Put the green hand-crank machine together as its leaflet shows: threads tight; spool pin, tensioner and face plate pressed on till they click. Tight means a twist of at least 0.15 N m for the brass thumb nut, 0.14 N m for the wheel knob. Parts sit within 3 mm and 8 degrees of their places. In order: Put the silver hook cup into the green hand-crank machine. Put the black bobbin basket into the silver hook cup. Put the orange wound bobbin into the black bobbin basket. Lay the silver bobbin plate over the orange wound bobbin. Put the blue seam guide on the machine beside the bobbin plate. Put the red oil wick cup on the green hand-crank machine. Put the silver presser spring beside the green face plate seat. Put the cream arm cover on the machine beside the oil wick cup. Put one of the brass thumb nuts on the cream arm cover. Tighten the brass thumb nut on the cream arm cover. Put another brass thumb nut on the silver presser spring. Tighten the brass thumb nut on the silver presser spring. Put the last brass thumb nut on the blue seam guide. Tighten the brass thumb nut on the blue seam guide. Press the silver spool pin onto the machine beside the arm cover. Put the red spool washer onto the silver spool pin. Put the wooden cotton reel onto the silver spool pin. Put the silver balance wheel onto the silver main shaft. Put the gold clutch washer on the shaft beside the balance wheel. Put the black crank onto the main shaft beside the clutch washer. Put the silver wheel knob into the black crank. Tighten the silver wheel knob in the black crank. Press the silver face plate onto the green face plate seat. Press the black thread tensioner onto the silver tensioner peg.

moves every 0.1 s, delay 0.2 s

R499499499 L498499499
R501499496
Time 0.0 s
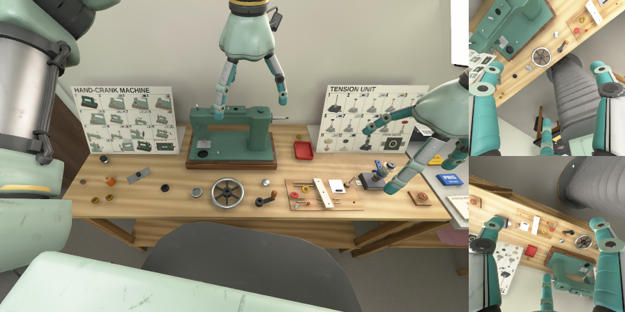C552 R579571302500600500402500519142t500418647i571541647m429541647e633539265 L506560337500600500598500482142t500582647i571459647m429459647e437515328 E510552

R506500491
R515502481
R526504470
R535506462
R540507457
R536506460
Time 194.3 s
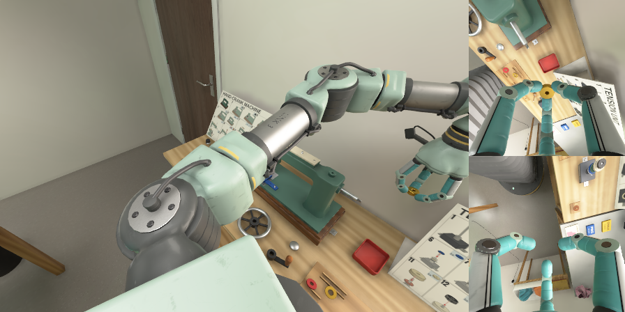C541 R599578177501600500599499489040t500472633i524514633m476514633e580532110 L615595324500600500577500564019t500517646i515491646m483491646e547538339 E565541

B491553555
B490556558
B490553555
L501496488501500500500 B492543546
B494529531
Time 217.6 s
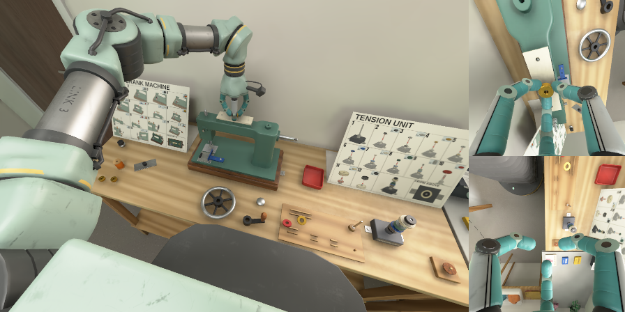C551 R602575272500600500574500568040t500472633i524514633m476514633e639528214 L501604382499600499499499400018t500517646i517492647m486492646e446534339 E516551

L499498500501469500500t500502500i501499500m498499500
L499498499500451499500t500502500i502498500m497498500
L499499499500437499500t500503500i503498500m497498500e500508502
L499499499500428500500i502499500
L498499499500425500500i501499500m498499500
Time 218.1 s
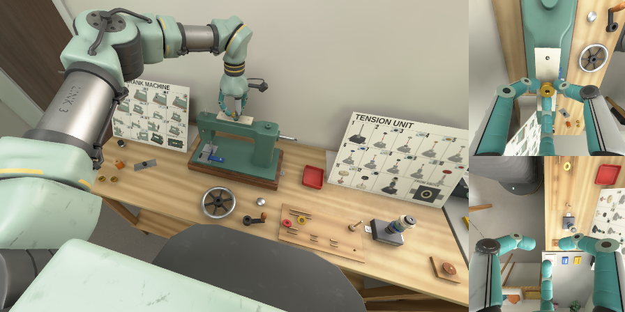C551 R602575272500600500574500568040t500472633i524514633m476514633e639528214 L501604382500600500532500405025t500521647i520491647m484490646e445534339 E516551

L498499499500423500500i500499500m498499500
L498499498501423500500
L498499498501422500500t500501500
L498499499500422500500
L499499499500422500500
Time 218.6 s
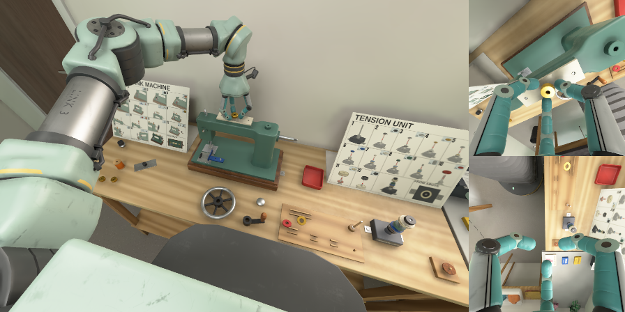C551 R602575272500600500574500568040t500472633i524514633m476514633e639528213 L501604382500600500597500477030t500523647i521489647m481489646e444537340 E516551

L499499499500423500500
L499499499500423500500e501511501
L499499499500423500500
L498499498500422500500
L498499499500422500500
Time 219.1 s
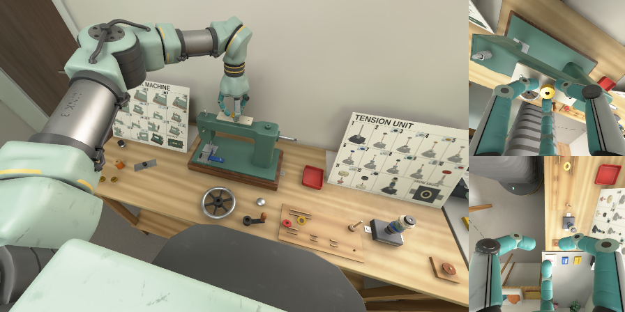C551 R602575272500600500574500568040t500472633i524514633m476514633e639528213 L501604382500600500569500572030t500524647i521489647m480488646e444539340 E516551

L499499498500422500500
L499499499501423500500
L499499499500423501500
L499499499500423500500
L499498499500422500500
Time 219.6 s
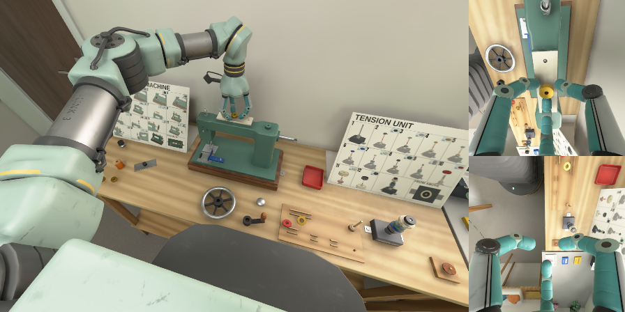C551 R602575272500600500574500568040t500472633i524514633m476514633e639528213 L501604382500600500473500596030t500524647i521489647m480488646e443542341 E516551

L498499499500422500500
L498499499500422500500
L498499499500422500500
L498499499500422500500
L499499499500424500500t500495500i495502500m503502501e504515501
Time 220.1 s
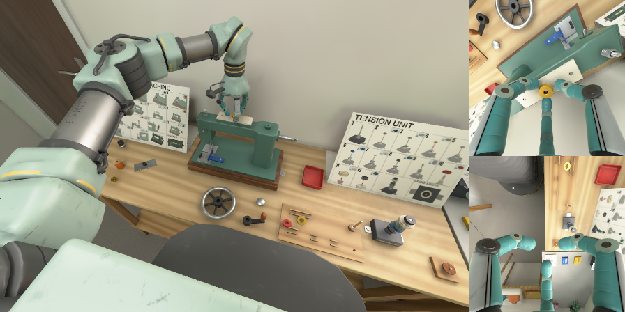C551 R602575272500600500574500568040t500472633i524514633m476514633e639528213 L501604382500600500403500525030t500524647i521489647m480488646e443546341 E516551

L499499499500431500500t500494500
L499498498500445500500t500494500i495502500m504503500
L498499499500476500500t500494500i499500500m505503500
L498499499500509500500t500500499m505503499
L499499499500539500500t500496498i494502498m503502498
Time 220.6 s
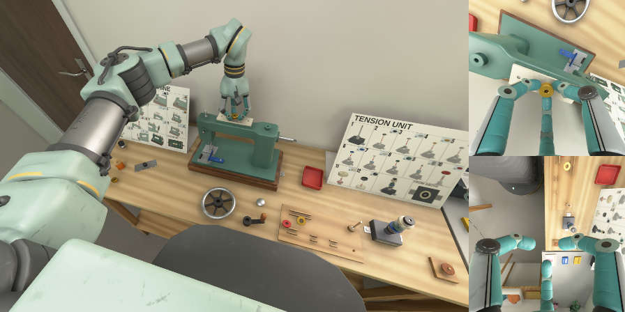C551 R602576272500600500574500568040t500472633i524514633m476514633e639528214 L501605382500600499421500438022t500519647i518491647m484491647e444551341 E516551

L499499499500559500500t500492496i487507494m508505495
L499499499500571500500t500489495i485509492m512506493
L498499499500576500500t500490496i487509493m512505494
L498499499500577500500t500489495i487510492m514505493
L498498499500577499500t500488494i485512491m516506492
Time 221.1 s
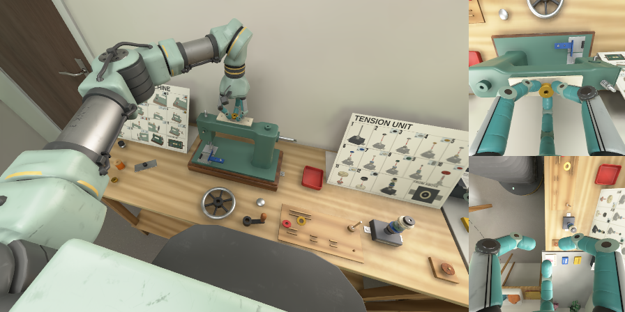C551 R602576272500600500574500568040t500472633i524514633m476514633e639528213 L501606382499600500400499492019t500517646i516490647m485493646e444549341 E516551

L498498499500577499500t500487494i483513490m517507491
L498498498500578499500
L498498498500578500500
L498498498500578500500i484513490
L498498498500578500500
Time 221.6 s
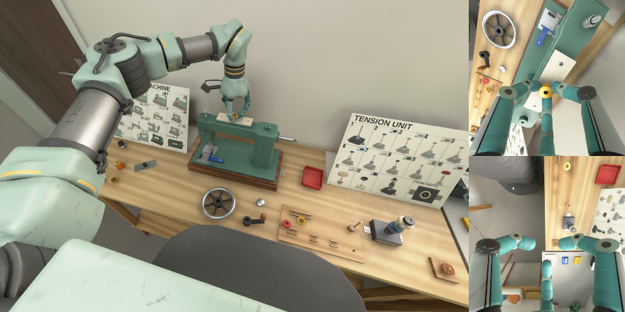C551 R602576272500600500574500568040t500472633i524514633m476514633e639528213 L501606382500600500442500582018t500516646i516490647m485492646e443545341 E516551

L497498499500578500500
L497498499500578500500
L497498499500577500500
L497498499500577500500
L497498500500577500500
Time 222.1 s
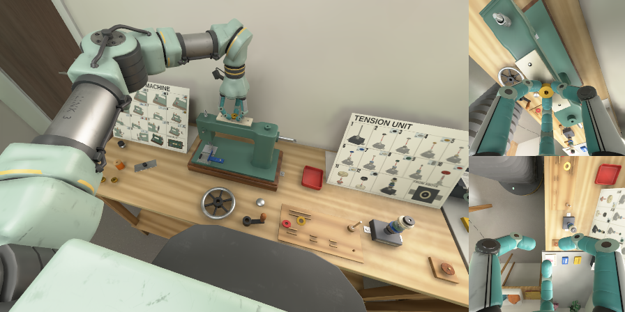C551 R602576272500600500574500568040t500472633i524514633m476514633e639528213 L501606382500600500542500591018t500516646i516491647m485492646e443541340 E516551

L497498500500578500500
L497498500500578500500e504499499
L497498500500578499500
L497498500500578499500m518506491
L497498501500578500500
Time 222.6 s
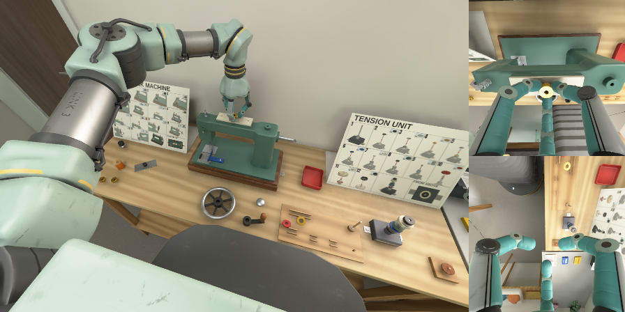C551 R602576272500600500574500568040t500472633i524514633m476514633e639528214 L501605382500600500600500510018t500517646i516491647m485492646e444538340 E516551

L497498501500577500500
L497498501500577500500
L497498501500576500500
L498498501500569500500
L498498500500558500500
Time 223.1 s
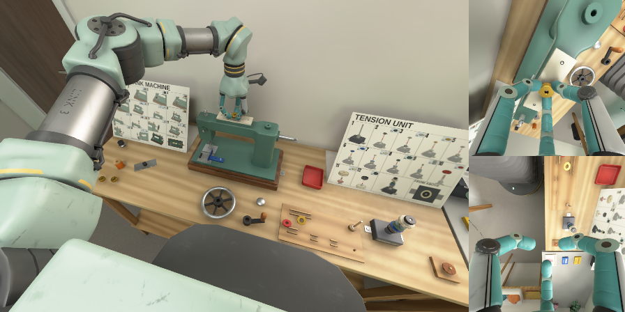C551 R602575272500600500574500568040t500472633i524514633m476514633e639528214 L501605382500600499559500419018t500517647i516492647m486492646e445536340 E516551

L498498500500539499500
L499498500501522499500
hold
hold
hold
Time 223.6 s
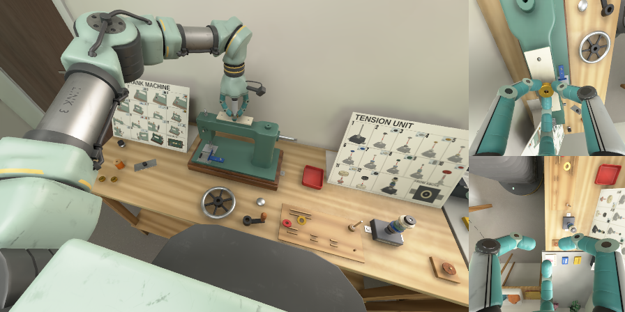C551 R602575272500600500574500568040t500472633i524514633m476514633e639528214 L501605382500600499500499400018t500517647i517492647m486492646e445535340 E516551

hold
L499498500500499500500t500490495i487508493m512506494
L499498500500496500500t500496498i496503498m504502498
L499498500500484500500t500501500i501500500m500499500
L499498499500469500500t500502500i502499500m498498500
L499498499500451500500t500502500i502498500m497498500
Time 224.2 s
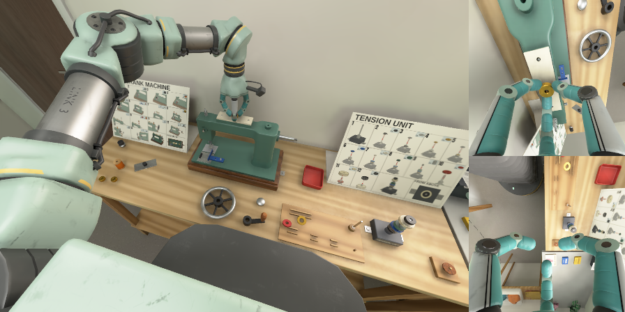C551 R602575272500600500574500568040t500472633i524514633m476514633e639528214 L501605382500600499500499400020t500518647i518492647m486492646e445535340 E516551

L499499499500437500500t500503500i503497500m497498500
L498499499500428500500t500503499i502498500m496498500
L498499499501424500500i501498500
L498499499501423500500
L498499499500423500500m499500500
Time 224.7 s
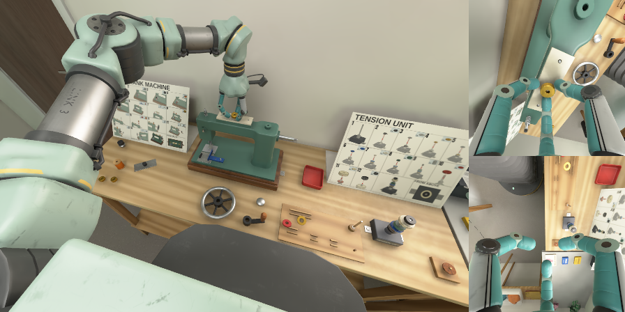C551 R602575272500600500574500568040t500472633i524514633m476514633e639528213 L501604382500600499566499425029t500523647i521490647m481489646e445536340 E516551

L499498499500423500500
L499498498500422500500
L499499499500422500500
L498499498500422500500
L498499498500423500500e501511502
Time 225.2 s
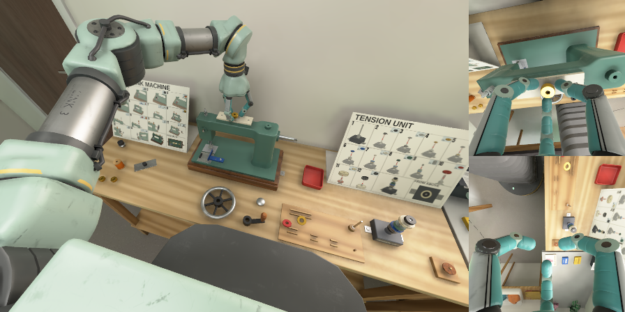C551 R602575272500600500574500568040t500472633i524514633m476514633e639528213 L501604382500600500598500518031t500524646i521489647m480488646e444537340 E516551

L498499499500423500500
L499499499500423500500
L499499499500422500500
L499499499500422500500
L499499499501422501500
